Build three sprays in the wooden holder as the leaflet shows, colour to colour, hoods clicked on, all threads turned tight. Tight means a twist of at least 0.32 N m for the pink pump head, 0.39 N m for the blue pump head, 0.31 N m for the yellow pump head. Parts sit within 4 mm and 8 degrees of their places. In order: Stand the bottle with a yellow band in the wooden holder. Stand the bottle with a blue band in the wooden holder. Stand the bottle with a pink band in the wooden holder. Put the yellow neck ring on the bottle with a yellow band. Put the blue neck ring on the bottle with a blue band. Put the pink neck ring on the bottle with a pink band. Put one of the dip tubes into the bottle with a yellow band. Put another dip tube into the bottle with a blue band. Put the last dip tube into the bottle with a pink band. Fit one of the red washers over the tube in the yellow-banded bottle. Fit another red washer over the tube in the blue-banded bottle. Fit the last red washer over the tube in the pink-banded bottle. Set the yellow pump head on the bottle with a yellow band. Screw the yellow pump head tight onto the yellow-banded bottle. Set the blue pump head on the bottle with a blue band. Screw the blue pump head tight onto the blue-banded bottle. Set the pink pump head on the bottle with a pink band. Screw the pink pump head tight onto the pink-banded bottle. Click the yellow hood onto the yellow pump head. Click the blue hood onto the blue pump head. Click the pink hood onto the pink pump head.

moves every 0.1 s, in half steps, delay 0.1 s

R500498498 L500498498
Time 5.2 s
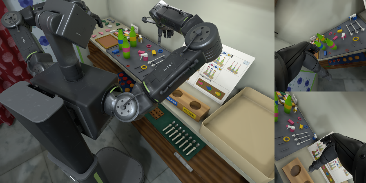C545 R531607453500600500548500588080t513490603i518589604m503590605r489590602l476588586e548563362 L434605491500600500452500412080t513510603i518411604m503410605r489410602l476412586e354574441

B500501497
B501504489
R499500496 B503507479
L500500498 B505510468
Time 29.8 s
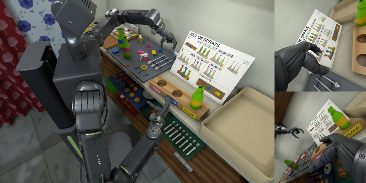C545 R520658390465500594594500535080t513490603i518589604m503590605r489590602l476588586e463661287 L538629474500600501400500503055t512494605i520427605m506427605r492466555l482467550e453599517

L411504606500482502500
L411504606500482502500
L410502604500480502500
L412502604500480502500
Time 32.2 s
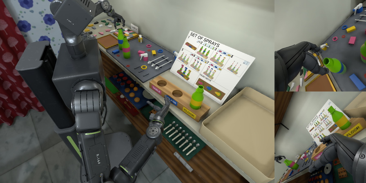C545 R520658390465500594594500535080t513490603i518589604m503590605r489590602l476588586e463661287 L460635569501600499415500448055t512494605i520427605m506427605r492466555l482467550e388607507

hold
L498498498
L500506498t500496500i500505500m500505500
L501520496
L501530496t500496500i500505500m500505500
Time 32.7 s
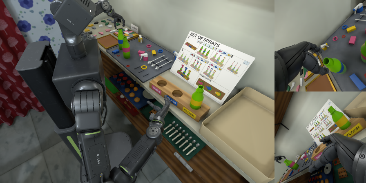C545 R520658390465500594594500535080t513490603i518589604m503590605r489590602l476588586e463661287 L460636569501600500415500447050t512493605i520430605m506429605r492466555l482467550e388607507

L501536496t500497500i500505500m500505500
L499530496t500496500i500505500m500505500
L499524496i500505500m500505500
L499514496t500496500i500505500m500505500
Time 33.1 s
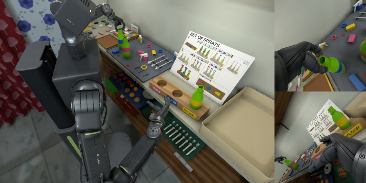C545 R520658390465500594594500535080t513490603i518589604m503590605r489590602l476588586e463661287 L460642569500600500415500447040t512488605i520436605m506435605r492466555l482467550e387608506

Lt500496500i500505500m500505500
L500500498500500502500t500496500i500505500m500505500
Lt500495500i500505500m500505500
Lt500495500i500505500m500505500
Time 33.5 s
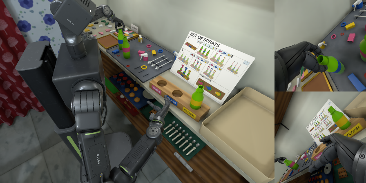C545 R520658390465500594594500535080t513490603i518589604m503590605r489590602l476588586e463661287 L460643568500600500415500447029t512484605i520442605m506442605r492466555l482467550e387608506

Lt500494500i500505500m500505500
Lt500494500i500505500m500505500
Lt500498500i500501500m500501500
L499496496t501493498i500503499m500502499r500500499l500500499
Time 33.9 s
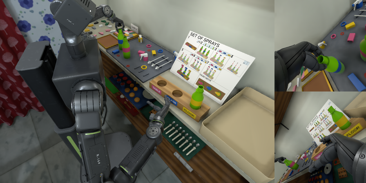C545 R520658390465500594594500535080t513490603i518589604m503590605r489590602l476588586e463661287 L460643568500600500415500447022t512481605i520446606m506446606r492466555l482467550e387608506

L500490498t501488497i499505498m499504498r500500497l500500498
L500480498t501486496i499506498m499505497
L500466498l501500498
L499460496t501491498m500504499r500500498l501500498
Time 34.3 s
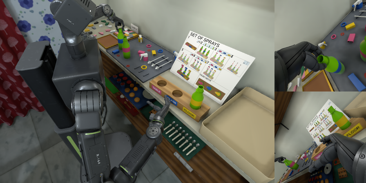C545 R520658390465500594594500535080t513490603i518589604m503590605r489590602l476588586e463661287 L460641568500600500415500447020t513479604i520445605m505446605r492466553l482467548e387607506

L499458496r500500498
L500466498r500500498l500500498
Lr500500498l500500498
L498490498
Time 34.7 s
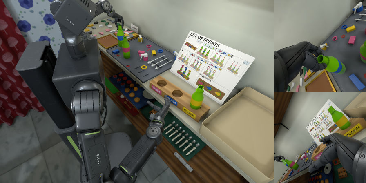C545 R520658390465500594594500535080t513490603i518589604m503590605r489590602l476588586e463661287 L460635568500600500415500447021t513479604i520445605m505446605r492466550l483467546e388606507

Lr500500498l500499498
hold
hold
Lr499499499l500499499
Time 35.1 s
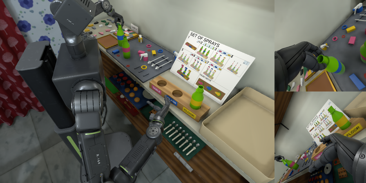C545 R520658390465500594594500535080t513490603i518589604m503590605r489590602l476588586e463661287 L460635568500600500415500447021t513479604i520445605m505446605r492466549l482466544e388606507

hold
L501498494
hold
Lt500491498r500499499
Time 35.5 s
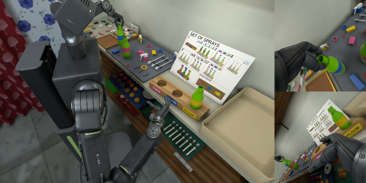C545 R520658390465500594594500535080t513490603i518589604m503590605r489590602l476588586e463661287 L460635568500600500415500447021t513479604i520445605m505446605r491465548l482465543e388606507

hold
hold
L504474497500504500500
L514450498500508500500
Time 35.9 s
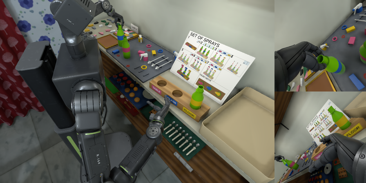C545 R520658390465500594594500535080t513490603i518589604m503590605r489590602l476588586e463661287 L460634568500600500415499448021t512479604i520445605m505446605r492465547l482465543e388606507

L543438502502516500500e542474524
L575444499502520500500e559470532
L598466477500522500500
L606484452500522498500t501490498i499507498m500505498
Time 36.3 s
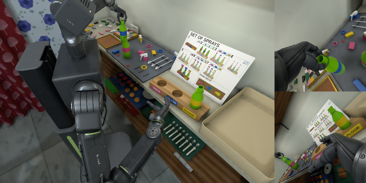C545 R520658390465500594594500535080t513490603i518589604m503590605r489590602l476588586e463661287 L471624567499600500409500457020t512479604i520445605m505446605r492465547l482465543e397602512

L596494423500526498500t501491498r500499500
L585496403500530498500
L571498390500532500500t501490498
L566498383500530500500t501489497
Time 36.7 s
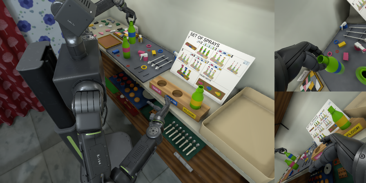C545 R520658390465500594594500535080t513490603i518589604m503590605r489590602l476588586e463661286 L488624553500600500404500473020t512479605i520446605m505446605r492464547l482465543e402602514

L559500380500528498500t502487497i499508498m500506498
L557500378500528498500
L555500379500526498500
L555498379498526500500
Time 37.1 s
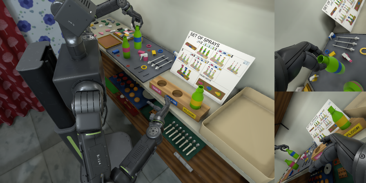C545 R520658390465500594594500535080t513490603i518589604m503590605r489590602l476588586e463661286 L498624532500600501400500490020t512479604i520446605m505447605r492464547l482465543e406602516

L555498379498526500500
L555500379498526500500
L555500379498526498500
L555500379500526498500
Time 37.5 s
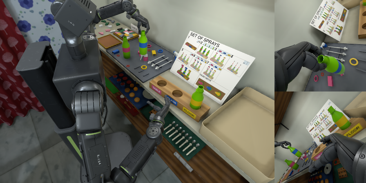C545 R520658390465500594594500535080t513490603i518589604m503590605r489590602l476588586e463661286 L509625511500600500400500506020t513479604i520446605m505447605r492464547l482465543e415603518

L555498379500526498500
L555498379500524498500e588508507
Re495498505 L555500379498524500500e596504504
L555500379498526500500e600502495
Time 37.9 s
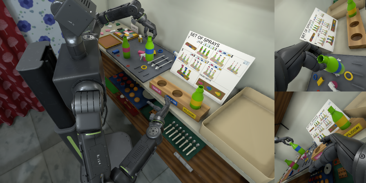C545 R520658390465500594594500535080t513490603i518589604m503590605r489590602l476588586e463661287 L519625489500600500402500521020t513479604i520446605m505447605r492464547l482465543e430605520

L555500379500526500500e606506492
L555498381500526498500e609504484
L555498381498526498500e608494476
L555498381498526498500e605486470
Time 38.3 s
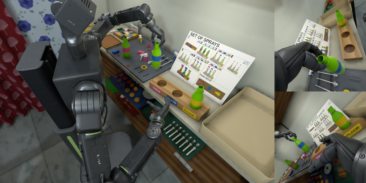C545 R520658390465500594594500535080t513490603i518589604m503590605r489590602l476588586e463661287 L529625468500600500407500536020t513479604i520446605m505447605r492464547l482465543e450605518

L553500379500524498500e606482462
L553500381500524498500e604482454
L555500381500524498500
L555500381500526498500
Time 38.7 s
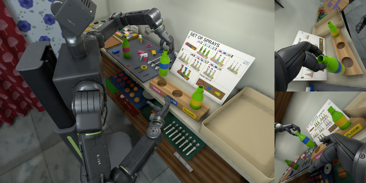C545 R520658390465500594594500535080t513490603i518589604m503590605r489590602l476588586e463661287 L539625447500600500413500550020t513479604i520446605m505447605r492464547l482465543e469602510

L555500381500526498500
L553502383498526498500
L550510389498526498500
L544518402498522498500e570504427
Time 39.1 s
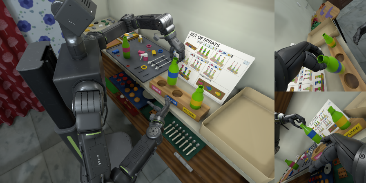C545 R520658390465500594594500535080t513490603i518589604m503590605r489590602l476588586e463661287 L549626426500600500423500564020t513479604i520446605m505447605r492464547l482465543e486602497

L534528428500516498500
L520534457
L509526480
L501512496
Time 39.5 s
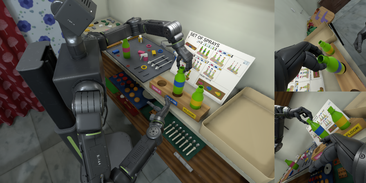C545 R520658390465500594594500535080t513490603i518589604m503590605r489590602l476588586e462661287 L554631416500600500427500569020t513479604i520446605m505447605r492464547l482465543e492604490

Lt501491498i498506498m500503499
hold
hold
Lt501490498
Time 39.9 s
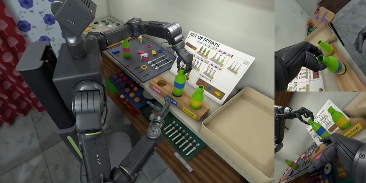C545 R520658390465500594594500535080t513490603i518589604m503590605r489590602l476588586e462661287 L554631416500600500427500569021t513480605i519446605m505447605r492464547l482465543e492604490

hold
L496500503
L497500505
hold
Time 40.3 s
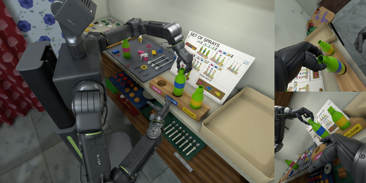C545 R520658390465500594594500535080t513490603i518589604m503590605r489590602l476588586e462661287 L554632416501600500427500569021t513480605i519446605m505447605r492464547l482465543e492604490

hold
hold
L498500500500500502500
L498504498
L498514498498500502500
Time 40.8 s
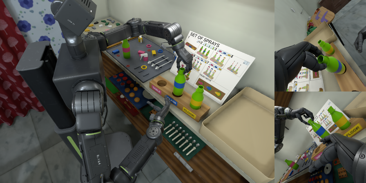C545 R520658390465500594594500535080t513490603i518589604m503590605r489590602l476588586e462661287 L554632417500600500427500569021t513480605i519446605m505447605r492464547l482465543e492604490

L498526500
L498534502
L496538503
L496540501
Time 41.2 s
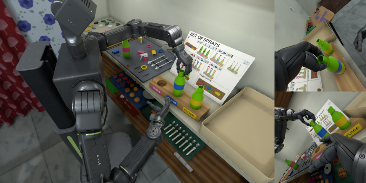C545 R520658390465500594594500535080t513490603i518589604m503590605r489590602l476588586e462661287 L554636416499600499427500569021t513480605i519446605m505447605r492464547l482465543e492608490

L496536501
L498524500
hold
Lt500490498
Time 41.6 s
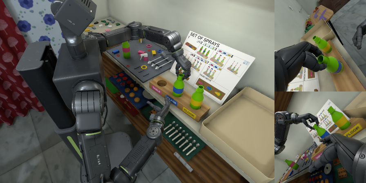C545 R520658390465500594594500535080t513490603i518589604m503590605r489590602l476588586e462661287 L554642416499600499427500569021t513480605i519446605m505447605r492464547l482465543e492610491

Lt500489497m500504498
Lt500487497i500507498m500505498
Lt500490498i500505499m500504499
Lt500497500i500502500m500501500
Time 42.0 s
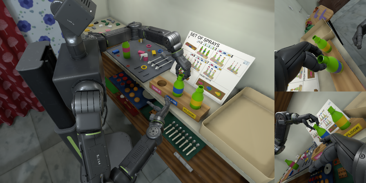C545 R520658390465500594594500535080t513490603i518589604m503590605r489590602l476588586e462661287 L554642416499600499427500569020t512480604i520446605m505447605r492464547l482465543e492610491

L498498500t500501500i499499500m500499500
Lt500501500i499498500m500498500
L498496500t500502500i499498500m500498500
L498490500t500502500i500497500m500497500
L496480501t500505500i500494500m500493500r500501501l500500501
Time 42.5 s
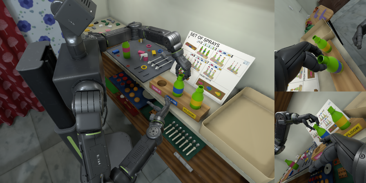C545 R520658390465500594594500535080t513490603i518589604m503590605r489590602l476588586e462661287 L554642416499600499427500569025t512482605i519444605m505445605r492464547l482465543e492610491

L496468501t501509500i501489500m500487500r500500503l500501503
L496456503t501512500i501485500m500484500r500502505
Re502502502 L495444519500496500500t500508500r500501503l500501504e495468507
L492436542500492500500r500502503l500501503
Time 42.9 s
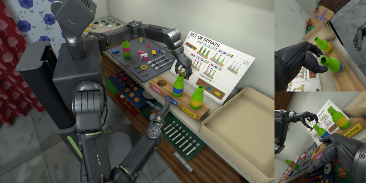C545 R520658390465500594594500535080t513490603i518589604m503590605r489590602l476588586e462661287 L554636417499600499427500569049t513492605i520431606m505430605r492465551l482466546e492606491

L485446575500486500500r500501503l500501503
L481464604500480500500
L476484623500478500500r500500502
L471496630500480500500l501500501
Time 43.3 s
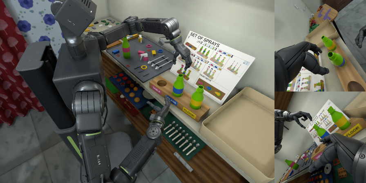C545 R520658390465500594594500535080t513490603i518589604m503590605r489590602l476588586e462661287 L552628430500600499421500562055t512495605i520427605m505427605r492467554l482467549e483604500

L460502627502482500500e415502565
L451504622502482502500
L440502616502480502500
L432502613500480502500
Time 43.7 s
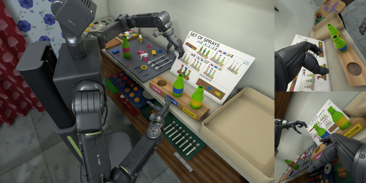C545 R520658390465500594594500535080t513490603i518589604m503590605r489590602l476588586e462661287 L545628453500600499415500552055t512495605i520427605m505427605r492466555l482467550e467604511

L423504608500478500500
L417504605500478500500
L412504600500480502500
L409504596500480502500
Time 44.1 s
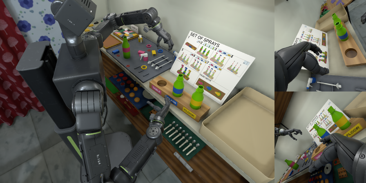C545 R520658390465500594594500535080t513490603i518589604m503590605r489590602l476588586e463661287 L532629472501600499408501540055t512495605i520427605m505427605r492466555l482467550e445605519

L409502594500480502500
L407502595502480502500
L407502595502482502500
L405504593500482502500
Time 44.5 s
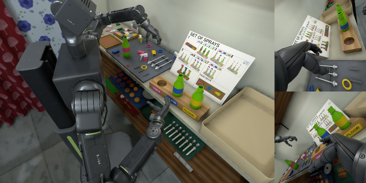C545 R520658390465500594594500535080t513490603i518589604m503590605r489590602l476588586e463661287 L516629489501600500404501529055t512495605i520427605m505427605r492466555l482467550e423605520

L407504593500480502500e388498478
L407504593500480502500
L407502593500480502500
L407502593500480500500
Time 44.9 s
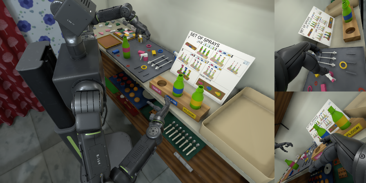C545 R520658390465500594594500535080t513490603i518589604m503590605r489590602l476588586e463661287 L499630506500600499401500517055t512495605i520427605m505427605r492466555l482467550e403604515

L407502593500480500500
L407502593502480500500
L410506588502480502500e438508463
L419510581502480502500e453510469
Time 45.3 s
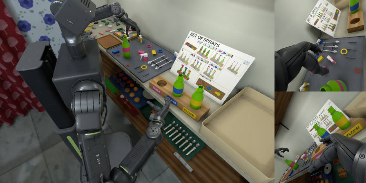C545 R520658390465500594594500535080t513490603i518589604m503590605r489590602l476588586e463661287 L483631523501600500400501505055t512495605i520427605m505427605r492466555l482467550e389604507

L435518564500486502500
L452524546
L473518524
hold
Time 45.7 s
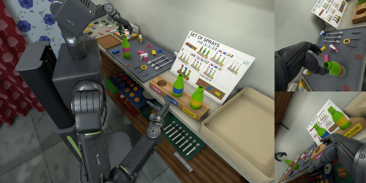C545 R520658390465500594594500535080t513490603i518589604m503590605r489590602l476588586e463661287 L472634534500600499400500497055t512495605i520427605m505427605r492466555l482467550e384606504

hold
hold
hold
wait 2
L501498496
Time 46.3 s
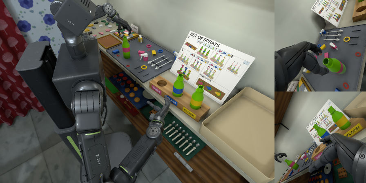C545 R520658390465500594594500535080t513490603i518589604m503590605r489590602l476588586e463661287 L471635534500600500400500497055t512495605i520427605m505427605r492466555l482467550e383606504

hold
hold
hold
L500514498t500498500i500502500m500503500
L500528498t500496500i500505500m500505500
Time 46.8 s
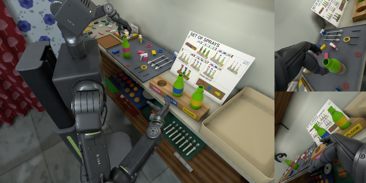C545 R520658390465500594594500535080t513490603i518589604m503590605r489590602l476588586e463661287 L472635534500600500400500497055t512494605i520427605m505427605r492466555l482467550e384606504

L500538498m500505500
L500538498t500496500i500505500m500505500
L500530498t500497500i500505500m500505500
L500520498t500496500i500505500m500505500
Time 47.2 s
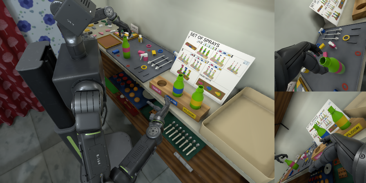C545 R520658390465500594594500535080t513490603i518589604m503590605r489590602l476588586e463661287 L472641534500600500400500497045t512490605i520433605m505433605r492466555l482467550e383606503

L500510498t500496500i500505500m500505500
Lt500496500i500505500m500505500
Lt500496500i500506500m500505500
Lt500495500i500506500m500505500
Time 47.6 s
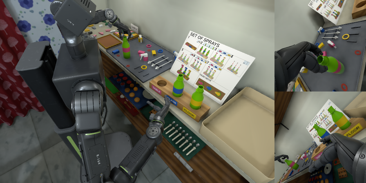C545 R520658390465500594594500535080t513490603i518589604m503590605r489590602l476588586e463661287 L472643534500600500400500497034t512486605i520439605m505439605r492466555l482467550e383606503

Lt500495500i500506500m500505500
Lt500495500i500506500m500505500
Lt500495500i500506500m500505500
Lt500499500m500505500
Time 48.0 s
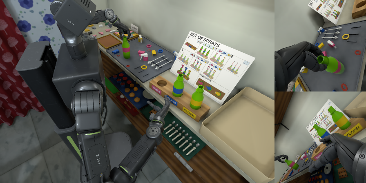C545 R520658390465500594594500535080t513490603i518589604m503590605r489590602l476588586e463661287 L472643534500600500400500497023t512481605i520446606m505445605r492466555l482467550e383606503

L500492498t500496499i500502499m500501499
L500486498t501490498i499503499m500502499r500500499l500500499
L500474498t502485496i499505498m500503498r500500497l500500498
L498464498i499506498m500505498
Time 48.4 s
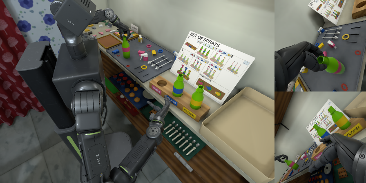C545 R520658390465500594594500535080t513490603i518589604m503590605r489590602l476588586e463661287 L472642534500600500400500497021t512480605i520447606m505446605r492466555l482467550e383606503

L498458498t501486497i499508498m500507498l501500498
L500460498t501487497r500500498l501499498
L500474498r500500498
Lr500500498l500500498
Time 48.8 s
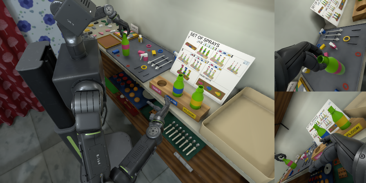C545 R520658390465500594594500535080t513490603i518589604m503590605r489590602l476588586e463661287 L472635534500600500400500497020t512479605i521447606m505446606r492466552l483467547e384605504

hold
Lr500500498l500500498
hold
L501496496
L509484480r500499499l500499499
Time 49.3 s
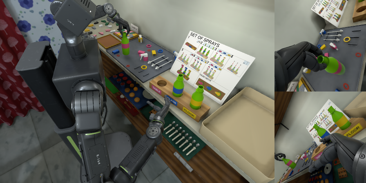C545 R520658390465500594594500535080t513490603i518589604m503590605r489590602l476588586e463661287 L472635534500600500400500497020t512479605i521447606m505446606r492467549l482467544e384605504

L522472460502504500500
L541470433502514500500e523502517
L557476411500522498500i498508497r499499499l500499499
L567484395498528498500
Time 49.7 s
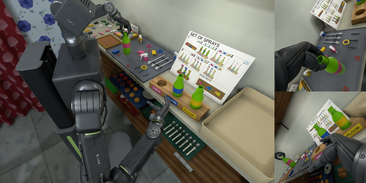C545 R520658390465500594594500535080t513490603i518589604m503590605r489590602l476588586e463661287 L477631527500600501400500502020t512479605i521447606m505446606r492466548l482466544e387605506

L570488388498528498500
L572490384500528500500
L572490384500528500500t502486497r500499499
L574492384498528498500
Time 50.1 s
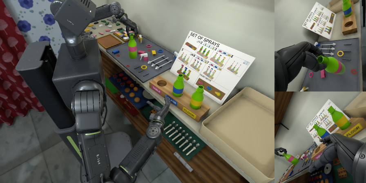C545 R520658390465500594594500535080t513490603i518589604m503590605r489590602l476588586e463661287 L490629507500600501402500519020t512479605i520448606m505447606r491465547l482465543e398604512

L574492384498528498500
L571492382498528498500
L572490384498526498500
L572490384498526498500
